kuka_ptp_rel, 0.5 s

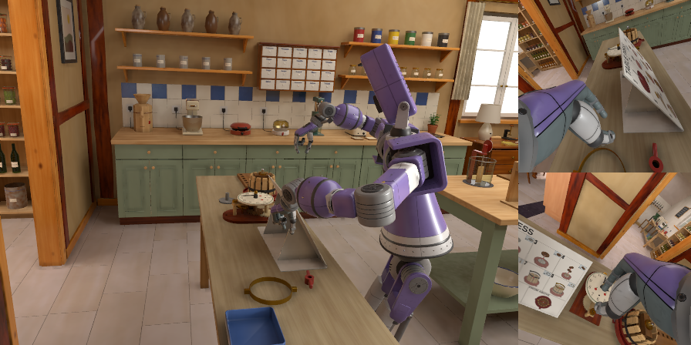R joints 107 97 -79 116 94 -69 5, 371 -398 373, 0 0 -100, 97 26 0, 13, tips 15 27 124, 15 66 125, 7 44 74, -10 40 66. L joints 83 68 -86 116 94 -44 0, 386 151 210, -19 -19 -96, -68 73 -1, 15, tips 15 -25 124, 15 -68 126, 6 -43 74, -10 -41 66. Torso joints 527. Base. Camera 318 1447 779, 13 -95 -27, -99 -15 5

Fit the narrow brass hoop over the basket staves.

R: GRIP(12.0)
L: PTP_REL {A1 -11.12, A2 1.08, A3 -4.47, A4 -9.19, A5 13.39, A6 2.78, A7 -39.44}
L: GRIP(16.0)
